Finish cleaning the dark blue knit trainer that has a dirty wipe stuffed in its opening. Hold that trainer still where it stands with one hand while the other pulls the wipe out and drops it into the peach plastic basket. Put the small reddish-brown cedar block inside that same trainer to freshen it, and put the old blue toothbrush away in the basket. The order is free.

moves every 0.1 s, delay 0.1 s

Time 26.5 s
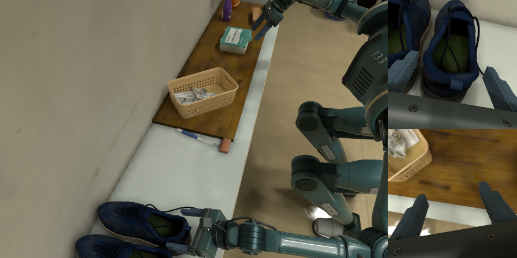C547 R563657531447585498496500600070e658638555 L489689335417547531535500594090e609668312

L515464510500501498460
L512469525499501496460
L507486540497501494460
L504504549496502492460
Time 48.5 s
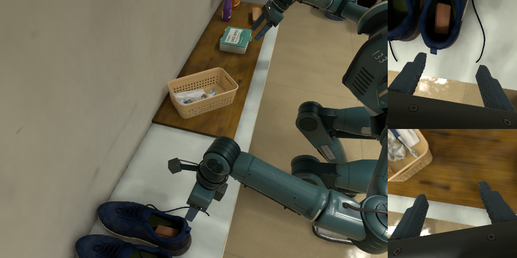C547 R564657531447585498496500600070e658638555 L500669342475597501537508593070e581623307

hold
hold
hold
hold
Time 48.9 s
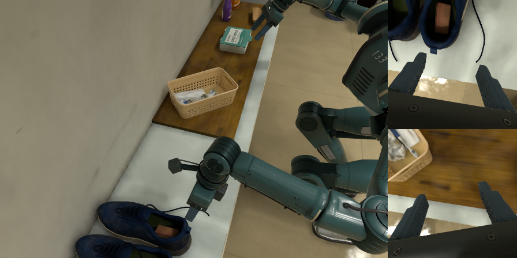C547 R564657531447585498496500600070e658638555 L500669342475597501537508593070e581623307

hold
hold
hold
hold
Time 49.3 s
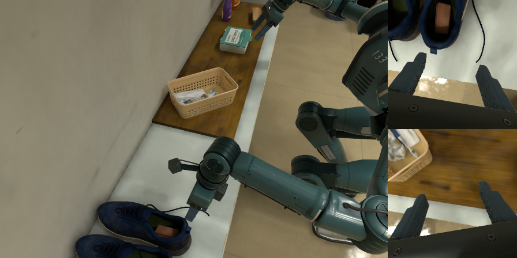C547 R564657531447585498496500600070e658638555 L500669342475597501537508593070e581623308

done
